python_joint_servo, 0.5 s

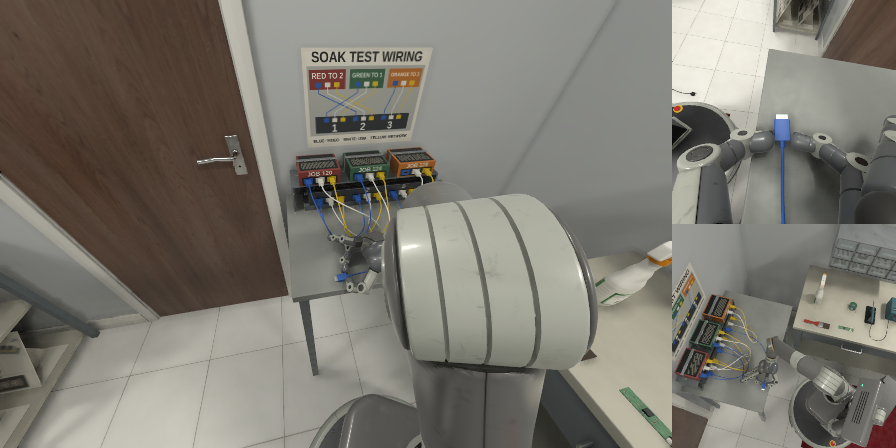R joints -73 19 -68 122 30 94 -83, 413 282 9, -25 60 -76, 86 49 10, 18, tips 0 -23 157, 30 125 157, 0 18 160, -30 124 157. Torso joints 501. Base. Head 17 41. Camera 36 206 559, 71 20 -67, 28 -96 1
arm.servo_j([-1.283, 0.328, -1.183, 2.122, 0.522, 1.635, -1.443])
arm.gripper.move(0.018)
arm.move_thumb(0.000, -0.023, 0.157)
arm.move_index(0.030, 0.125, 0.157)
arm.move_middle(0.000, 0.018, 0.160)
arm.move_ring(-0.030, 0.124, 0.157)
torso.move(0.501)
base.move(0.000, 0.000, 0.000)
head.move(0.289, 0.721)

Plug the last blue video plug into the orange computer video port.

arm.servo_j([-1.274, 0.338, -1.174, 2.126, 0.533, 1.631, -1.458])
arm.gripper.move(0.000)
arm.move_thumb(0.000, -0.005, 0.147)
arm.move_index(0.030, 0.115, 0.165)
arm.move_middle(0.000, -0.013, 0.141)
arm.move_ring(-0.030, 0.115, 0.165)
